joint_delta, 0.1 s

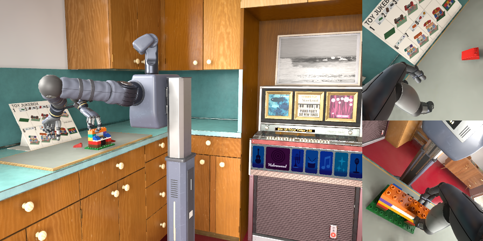R joints 90 4 -94 76 126 -98 -108, 410 45 115, -1 1 -100, -100 -2 1, 29, tips 15 24 124, 24 68 125, 7 68 124, -10 43 56, -22 41 51. L joints 109 64 -120 120 62 -46 49, 510 239 100, 0 0 -100, -95 33 0, 53, tips 15 -13 125, 23 -81 126, 6 -81 125, -10 -40 66, -21 -39 59. Torso joints 747. Base. Camera -809 1490 413, 42 -90 -13, -91 -42 -1

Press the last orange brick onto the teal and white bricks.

R508501508503505493506505t500497500i500503500m500503500r500500500l501499501 L498499500499497501502501t500500500i500500500m500500500r500500500l500500499 B500500500
